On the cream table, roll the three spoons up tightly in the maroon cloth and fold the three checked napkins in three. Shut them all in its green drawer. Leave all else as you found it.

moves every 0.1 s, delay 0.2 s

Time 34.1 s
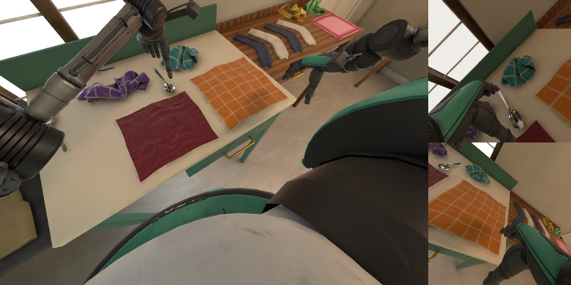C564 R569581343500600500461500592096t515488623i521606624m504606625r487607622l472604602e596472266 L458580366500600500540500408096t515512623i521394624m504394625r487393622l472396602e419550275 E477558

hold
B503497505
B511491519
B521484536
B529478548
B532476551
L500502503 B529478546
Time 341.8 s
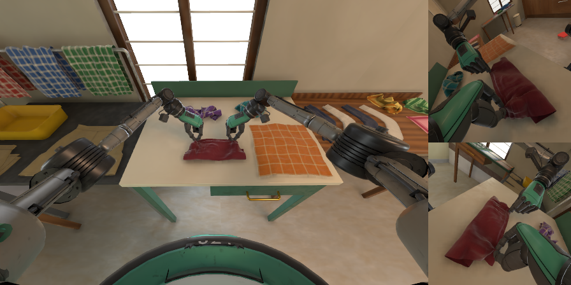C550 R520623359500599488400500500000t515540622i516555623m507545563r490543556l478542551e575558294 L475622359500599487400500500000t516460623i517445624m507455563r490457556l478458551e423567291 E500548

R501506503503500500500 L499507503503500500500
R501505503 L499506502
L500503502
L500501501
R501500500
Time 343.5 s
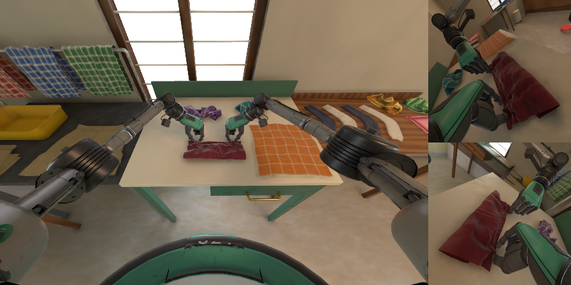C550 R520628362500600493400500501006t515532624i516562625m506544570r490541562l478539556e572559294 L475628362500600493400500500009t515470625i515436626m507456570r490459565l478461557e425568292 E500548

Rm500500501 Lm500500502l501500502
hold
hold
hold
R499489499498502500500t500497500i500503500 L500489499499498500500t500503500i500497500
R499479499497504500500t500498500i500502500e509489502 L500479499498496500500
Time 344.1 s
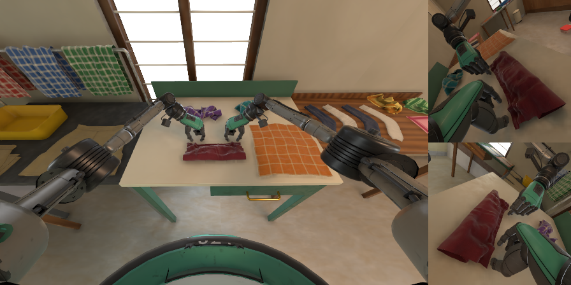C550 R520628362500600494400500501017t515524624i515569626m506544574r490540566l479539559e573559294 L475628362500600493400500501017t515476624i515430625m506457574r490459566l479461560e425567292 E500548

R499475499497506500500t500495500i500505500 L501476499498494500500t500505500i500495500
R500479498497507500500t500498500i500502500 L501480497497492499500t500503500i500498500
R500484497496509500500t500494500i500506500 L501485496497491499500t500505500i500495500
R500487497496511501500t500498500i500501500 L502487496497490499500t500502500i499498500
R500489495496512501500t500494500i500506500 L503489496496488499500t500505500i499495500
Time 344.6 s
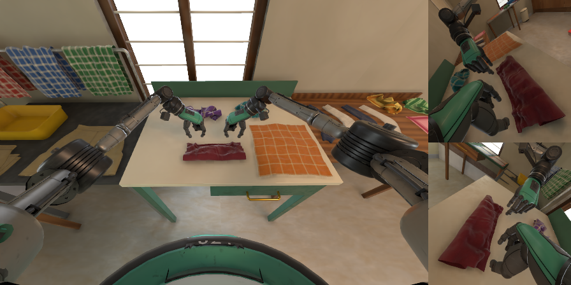C550 R519619362499599489400500509023t515520624i515574626m506544574r490540566l479539559e577556294 L476619361501599489400500491024t515481624i515426625m506456574r490459566l479461560e421567291 E500548

R500490494497514501500t500499500i500501500 L504489494496486499500t500502500i500498500
R500490493497516501500t500494500i500506500 L504491492496484499500t500506500i500495500e483503490
R500491492497517502500t500498500i500501500 L505491491497483499500t500502500i500498500
R500492492497518502500t500494500i500506500 L505492490497482498500t500506500i500495500
R500493492497519501500t500498500i500502500 L506493490497481498500t500502500i500498500
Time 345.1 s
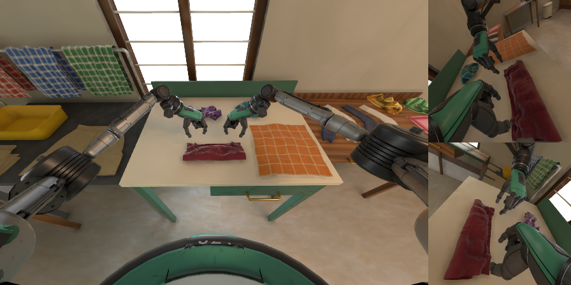C550 R519613359494598483406500533032t515514624i515580626m506544574r490540566l479539559e585555290 L477613358506599484405500468033t515486625i515420625m506456574r490459566l479461560e415569287 E500548

R500495491497519502500t500495500i500505500 L506495490496481498500t500505500i500495500
R500496490497519502500t500497500i500502500e519493489 L507497489496481498500t500502500i500498500
R500498490497519502500t501495500i500504500 L507498489497481498500t500504500i500496500
R500498491498519502500 L506499490498481498500i500498500
R499500491498518502500t500497500i500504500 L506499490498482498500t500504500i500497500
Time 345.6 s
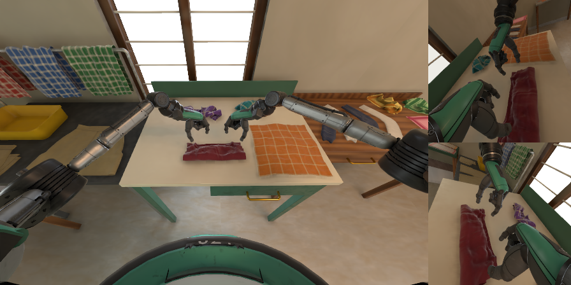C550 R519611354486597482422500562040t515509625i515585626m506544574r490540566l479539559e595553284 L481611353514597482421500439040t515491625i515415625m506456574r490459566l479461560e407572281 E500548

R499501490498518502500t500497500i500503500 L506500490498482498500i500497500
R499500490498518502500 L507501490498483497500t500503500
R499500490499517503500t500498500i500502500 L507501490498483497500i500497500
R499501490499516503500 L507501491498484498500
R499502490499515502500t500498500i500502500 L507502491499484498500t500502500
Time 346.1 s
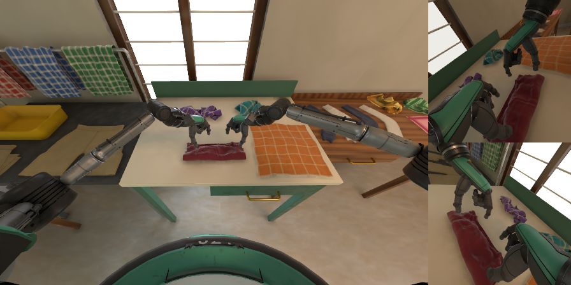C550 R518610349477596484445500584047t515504625i515589626m506544574r490540566l479539559e602551279 L485611348523596485444501417047t515496625i515411625m506456574r490459566l479461560e403575274 E500548

R498502491499515502500 L506502491499485498500
R499502492499514502500 L506503491499486498500i500499500
R499503492499513503500 L506503492499488498500
R499503492499512502500e503502495 L506503493499489498500
R499503493499511502500 L505503494500489498500
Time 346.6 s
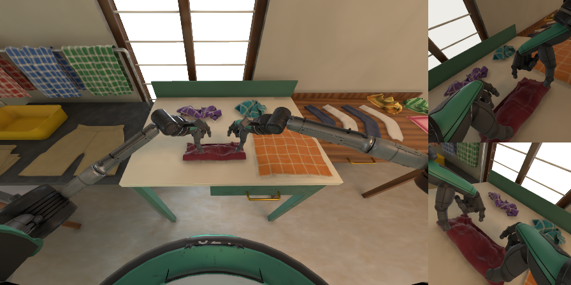C550 R517612345471595489466500594050t515502625i515591626m506544574r490540566l479539559e605552275 L488611344530595490466500406050t515498625i515409625m506456574r490459566l479461560e403579269 E500548

R499502494500509501500 L504503494500490499500
R499502496500506501500 L503502496
hold
R500500500
hold
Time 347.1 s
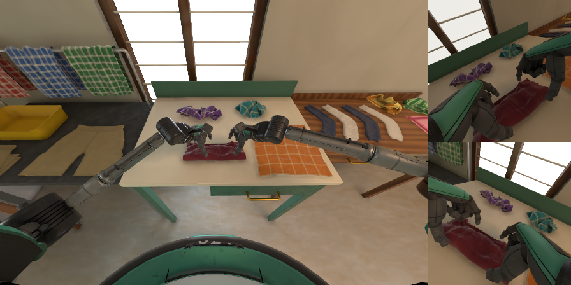C550 R517613342466594494483500599050t515502625i515591626m506544574r490540566l479539559e606554273 L490613342533594495482501402050t515498625i515408625m506456574r490459566l479461560e405583266 E500548

R500501500t500501500i500499500 L500500500t500499500i500502500
R499503499500500499500t500503500 L500503499500499500500t500497500i500504500
R498507498500501499500t500508500i500494500m500500498r500501498l500501498 L501507499500498500500t500499500i500502500
R497511498500502499500t500503500i500498500m500500501r500501500l500500501 L502512498500497501500t500501500
R497514498500503499500t500503500i500497500m500500501r500500501l500500501 L502513498500497501500t501496500i501505500m500500499r500500499l500500499
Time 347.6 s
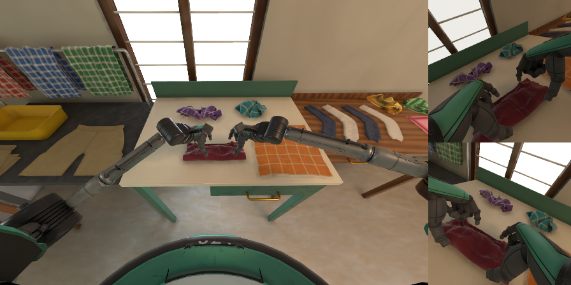C550 R516614342467594494483500599048t515504625i515590626m506544574r490540566l479539559e606555273 L490614341533594495483501401047t515496625i515411625m506456574r490459566l479461560e405583266 E500548

R496514498500503498500i500501500m500500501 L502514498499497501500t500499500i500502500m500500501r500501500l499500500
R496514497500503498500t500505500i500496500m500500498r500500499l500500499 L502514498500498501500t500497500i500505500l500500501
R497513498t500502500i500497500m500500499r499500500l501500500 L502512498500498501500t500497500i500504500m500500501r500500501l500500501
R498511498500502499500 L501510498500498501500l501500500
R498506499t500501500i500500499m500500501r500500501 Lt500497500
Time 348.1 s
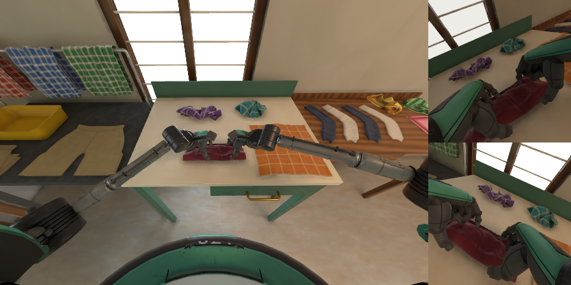C550 R515621341469595496488501599040t515510625i515586626m506544573r490540566l478539559e604559273 L491621340532595496487500401043t515494625i515415625m506456575r490460566l478461560e407586264 E500548

Rt500506500i500495500m500500499r500500499l500500499 L500502500t500497500
Rt500499500i500500499m500500501r501500500l499500500 Lt500501500i500501500
Rt500498500i500499500l500500501 Lt500497500i500505500m500500499r500500499l500500499
Rt500497500i500501500r500500501l500500501 Lt500499500i500499500l500500499
Lt500497500i500502500
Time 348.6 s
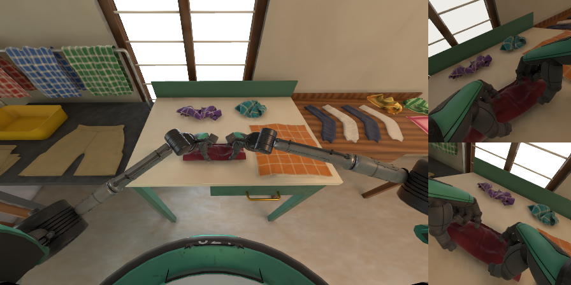C550 R514623341470595496490501599036t515512625i515582625m506544574r490540566l478539559e602560273 L491623340531595496489500401038t515491625i515418625m506456575r490460566l479461560e408587263 E500548

R500501500 L500501500t500499500i500497500l500500501
R500503500 L500503500r500500501
R500505499 L500506499
R500506499 L500506499
R500506500 L500506499
R500506500 L500506499
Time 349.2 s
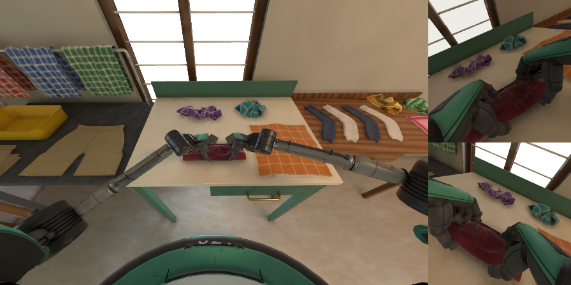C550 R514624341469595496489501599038t515510625i515583625m506544574r490540566l478539560e602561273 L491624340531595496489500401036t515489625i515418625m506456574r490460566l479461560e408587263 E500548

R500505500 L500506499
R500505500 L500506500e499499501
R500505500 L500506500
hold
hold
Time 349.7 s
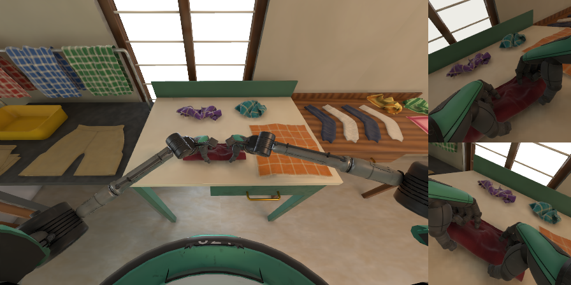C550 R514627341470595496490501599038t515510625i515583625m506544574r490540566l478539560e602562273 L491627340531595496489500401036t515489625i515418625m506456574r490460566l479461560e408587262 E500548

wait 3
R500500500t500501500i500499500 L500500500
hold
R500501500 L501501500
hold
Ri500499500 Li500501500
Rt500505500i500494500m500500499r500500499l501500499 Lt500494500i500506500m500500499r500500499l500500499
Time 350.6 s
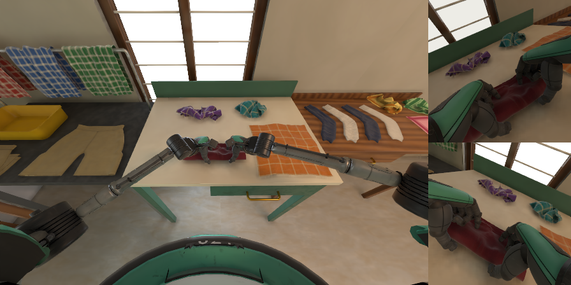C550 R514628341469595496490501599037t515511625i515582625m506544574r490540566l478539560e601563273 L492629340531595496489500401036t515489625i515418625m506456574r490460566l479461560e408587262 E500548

Rt500501500i500498500m500500499 Lt500499500i500502500m500500501
Rt500503500i500496500 Lt500496500i500504500m500500501
R500500500t500510499i501490499m500500498r500500498l500500498 L500500500t501491499i501510499m500500498r500499498l500500498
R499501500t501517497i502483497m500500497r500500497l500500497 L500501500t501484497i501516497r500500497l501500497
Rt501518497i502483497m500500497r500500497 Lt501482497i502517497m500500497r500500497
Rt500510498i500491498m500500497r500500497l501501497 L500501499t500490498i501509498m500500497r500500497l501499497
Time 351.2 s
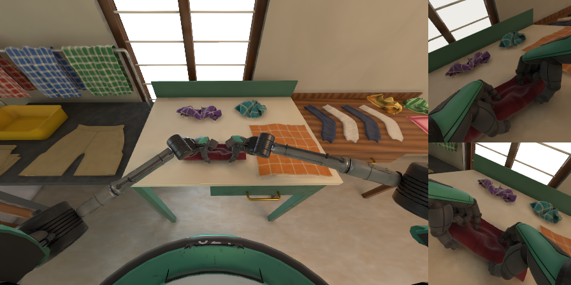C550 R514628341470595496490501599029t515516625i515576625m506544573r490540565l479539559e601563273 L492629340531595496489500401028t515483625i515424625m506456574r490460565l478461559e409587262 E500548

Rt499503500i499498500m500500497r500500497 Lt500497500i500502500m500500497r500500497
R500501499t499499501i499502501m500500497l501501498 L501501500t499502501i499498501m500500497r500500497l500499498
Rt499497501m500500497r500501497l500500498 L501501500t499503502i499497502m500500497r500500497l500500498
R500501500t500498501i500502501m500501498r500501499l500501499 Lt499503501r500499499l500499499
Rt500498501i499502501m500501500 L500501500m500500499
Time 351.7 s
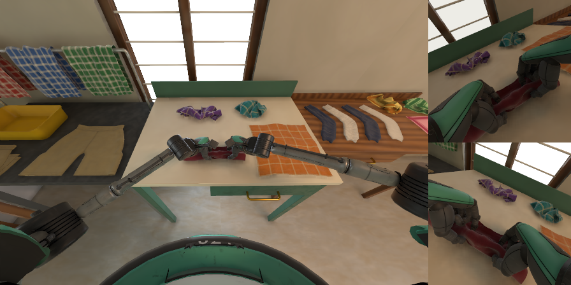C550 R514629341470595496490501599007t515530623i516562623m506544568r490540561l479540555e601563273 L492629340531595496489500401007t516469623i517438623m506456569r490460560l479460555e409587262 E500548

Rt500498501m500500502r500501502l500500502 Lm500500501r500499502l500500502
Rm500499503 L500502500i499500500m500500503r500500502
Rm500499503r500500503l500499502 Lr500500503l500501503
Rt500498501i500501501m500500502 L500501500t500501501i500499501
R500500500t500495501i500505501m500500502l500500502 Lt500504501i500495501m500500502r500500502
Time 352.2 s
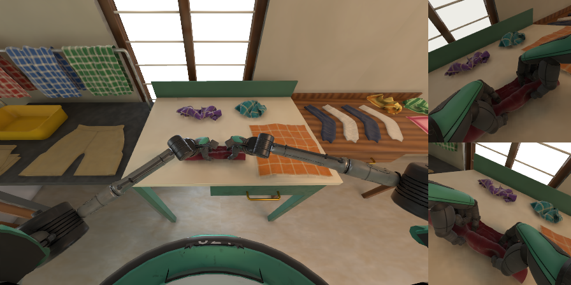C550 R514629341469595496489501599010t515529624i515564624m506544568r490541561l479540555e601563273 L492629340531595496489500401010t515471623i516436625m506457568r490459561l479460555e409588262 E500548

Rt500492501i500508501m500500504r499500502l500500502 Lt500508501i500492501m500500502r500501503l500500502
Rt499492500i499508500m500500504 Lt500509501i499492500m500499503
Rt499493500i499507500r500500502l500500502 Lt499508501i499493500m500500502
Ri499505500r500500502 Lt499507500i499495500m500500502r499500501l501501502
Rt500497500i500504500 L500501499t499506500i500496500m500500502
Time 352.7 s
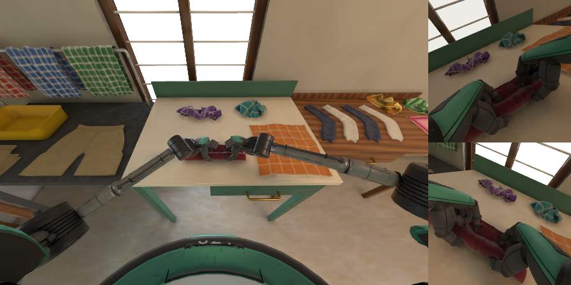C550 R514629341469595496489501599021t515522624i515572625m506543573r490541564l478540558e601563273 L492629340531595496489500401019t516477624i515428625m506456572r491460565l478460558e409588262 E500548

Rr500499501l501499501 Lt499506500r500500501
Rt500502500i500499500 Lt499497500i500502500
Rt500508499i500494499m500500499r500500499l501500499 Lt500489499i501510499m500500498r500499498l500500498
R501500500t501514498i501488498m500500497r500500497l500500497 Lt501482497i502517497m500500497r500500497l500500497
Rt501518496i502483497l501500497 Lt501482496i502517496m500500497r500500497l501500497
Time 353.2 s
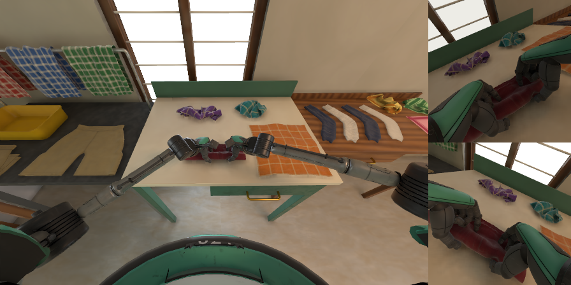C550 R514629341469595496489501599025t515519624i515575625m506543574r490540566l479539560e601563273 L492629340531595496489500401025t515481624i515425625m506456574r490460566l479461560e409588262 E500548

R500500500t501512497i502489498m500500497r500500497l501500497 Lm500500497r500500497l501499497
Rt500505499i500495499m500500497r500500497 Lt499500501i499498501m500500497r500500497
Rt499500501i499499501m500500497l500500498 Lt499506503i498493503m500500497r500500497l500500498
Rt499498501i499501501m500500497r500500497l500500498 L500500500t499505502i499494502m500500497r500499498l500500498
R500501500m500500497l500501498 Lt500501501i500499501l500499499
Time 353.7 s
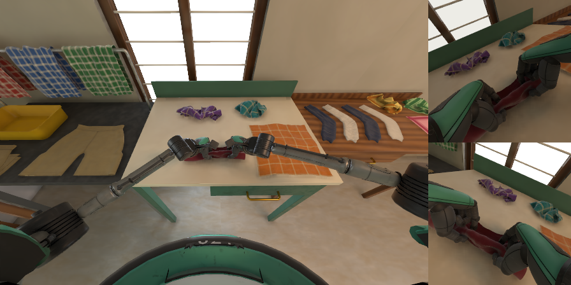C550 R514629341470595496490501599003t516534622i516561623m506543569r490540561l479539555e601563273 L492630340531595496489500401001t516464622i517440623m506456569r490460561l479460555e409588262 E500548

Rt500500501m500501498r500501498 L500502500i500501500m499500500l500499500
Rt500500501i500501501m500501500r500502500l500501500 Lt500501500i499500500m500500502r500500501l500500501
Rt500499501i500502501m500500502r500501501l500500502 L500501500r500500502l500501502
Rm500500503r500500502 Lm500500503
Rm500500504r500499503l500499502 Lt500501501i500499501r500500502l500500502
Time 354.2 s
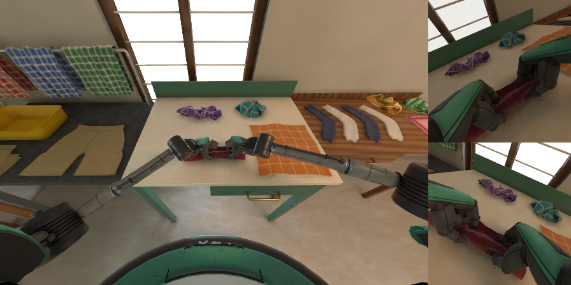C550 R514629341469595496489501599006t516533624i516563625m507544566r490541559l479540554e601563273 L492629340531595496489500401005t516467623i516437624m506456568r490459560l479460555e409588262 E500548

Ri499501500m500500502 Lt500502501m500500502
Rt499497500i499502500m500500502r500500502l500500502 Lt500504501i500497501m500500502r500500502l500500502
Rt499494501i499504501m500499503r500500502l501499503 Lt499506501i499496501m500500502r500500502
Rt500493501i500505501m500499504 Lt499507500i499496500m500500502l500500502
Rm500500502r500500502l500500502 Lt499506500i499496500m500500502r500500502
R500500500t500495500i500504500m500501502r500500502l500500501 Lt499505500i499496500m500500502
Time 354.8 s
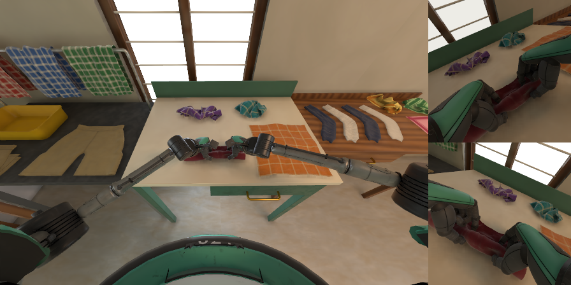C550 R514629341469595496489501599008t515530624i515564625m507543571r490541563l478539557e601563273 L492629340531595496489500401008t516469624i516435625m506457571r490459564l478460558e409588262 E500548

Rt499496500i499503500 Lt500504501l501501501
L499501500t500504501i500497500
Rt500502500i500499500 Lt500499500i500501500
Rt501509499i501493499m500500499r500500499l500500499 Lt500491498i501509498m500500499r500500499l500500498
Rt501515497i502487497m500500497r500500497l501500497 Lt500485496i502515496m500500497r500500497
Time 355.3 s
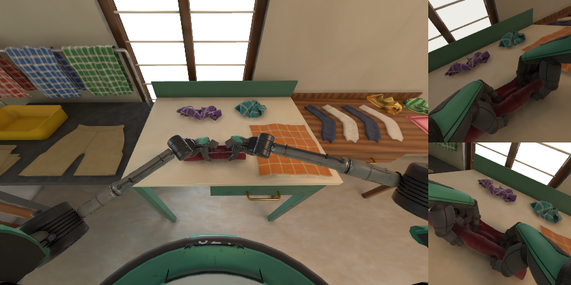C550 R514629341470595496490501599017t515524624i515569625m507544574r490540566l479539559e601563273 L492629340531595496489500401016t515475624i515431625m506457574r490459566l479461560e409588262 E500548

Rt501518495i502484495 Lt501484496i502515496l501500497
Rt501514496i502488496m500500497r500500497l501501497 Lt501489497i502510497m500500497r499500497l501499497
R500500500t501510497i501491497m500500497r500500497l501500497 Lt500499500i500501500m500500497r499500497
R500501500i501492498m500500497l500500498 L501499500t499504502i499496502m500500497l500500498
Rt500507498i500494499m500500497r499500497l500500498 Lt499505502i499495502m500500497r500500497l500500498
